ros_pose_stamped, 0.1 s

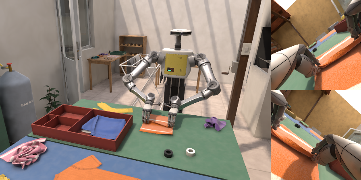R 724 -142 830, 47 0 -88, 88 0 47, 0, tips 17 43 134, 29 55 135, 7 57 137, -11 55 132. L 725 45 830, 47 0 -88, -88 0 -47, 0, tips 17 -40 134, 25 -57 136, 5 -54 135, -11 -54 132. Base. Camera 2061 149 1595, -90 -26 -34, -29 96 2
right_pose: {position: {x: 0.7242, y: -0.1421, z: 0.8305}, orientation: {x: 0.686, y: 0.686, z: 0.171, w: 0.170}}
right_gripper: {position: 0.0000}
right_thumb: {thumb_x: 0.0173, thumb_y: 0.0434, thumb_z: 0.1343}
right_index: {index_x: 0.0292, index_y: 0.0553, index_z: 0.1353}
right_middle: {middle_x: 0.0070, middle_y: 0.0570, middle_z: 0.1371}
right_ring: {ring_x: -0.0113, ring_y: 0.0547, ring_z: 0.1318}
left_pose: {position: {x: 0.7249, y: 0.0446, z: 0.8305}, orientation: {x: -0.687, y: 0.686, z: -0.170, w: 0.170}}
left_gripper: {position: 0.0000}
left_thumb: {thumb_x: 0.0169, thumb_y: -0.0403, thumb_z: 0.1337}
left_index: {index_x: 0.0247, index_y: -0.0567, index_z: 0.1363}
left_middle: {middle_x: 0.0046, middle_y: -0.0535, middle_z: 0.1353}
left_ring: {ring_x: -0.0113, ring_y: -0.0539, ring_z: 0.1317}
base: {forward: 0.0000, left: 0.0000, turn_left: 0.000}

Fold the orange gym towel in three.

right_gripper: {position: 0.0252}
right_thumb: {thumb_x: 0.0143, thumb_y: 0.0264, thumb_z: 0.1343}
right_index: {index_x: 0.0262, index_y: 0.0733, index_z: 0.1363}
right_middle: {middle_x: 0.0060, middle_y: 0.0720, middle_z: 0.1361}
right_ring: {ring_x: -0.0113, ring_y: 0.0727, ring_z: 0.1328}
left_pose: {position: {x: 0.7250, y: 0.0446, z: 0.8302}, orientation: {x: -0.687, y: 0.686, z: -0.170, w: 0.170}}
left_gripper: {position: 0.0266}
left_thumb: {thumb_x: 0.0149, thumb_y: -0.0263, thumb_z: 0.1337}
left_index: {index_x: 0.0247, index_y: -0.0747, index_z: 0.1353}
left_middle: {middle_x: 0.0066, middle_y: -0.0725, middle_z: 0.1353}
left_ring: {ring_x: -0.0113, ring_y: -0.0739, ring_z: 0.1327}
base: {forward: -0.0001, left: 0.0000, turn_left: 0.000}
